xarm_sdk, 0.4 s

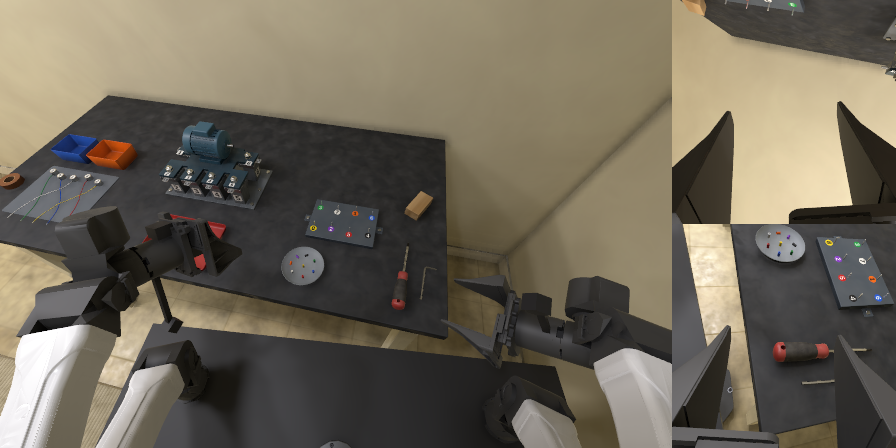R 215 -181 224, 38 75 -54, 92 -36 15, 75. L 277 255 220, 79 -42 -44, 30 90 -32, 75. Camera 26 7 696, 57 6 -82, 10 -99 0
right.set_servo_cartesian([214.7, -180.6, 224.2, 164.7, -55.9, 81.5])
right.set_gripper_position(850)
left.set_servo_cartesian([276.5, 255.4, 219.6, -143.5, 57.0, -166.5])
left.set_gripper_position(850)

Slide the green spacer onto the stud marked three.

left.set_servo_cartesian([315.9, 205.3, 189.7, -153.6, 50.2, -185.6])
left.set_gripper_position(533)
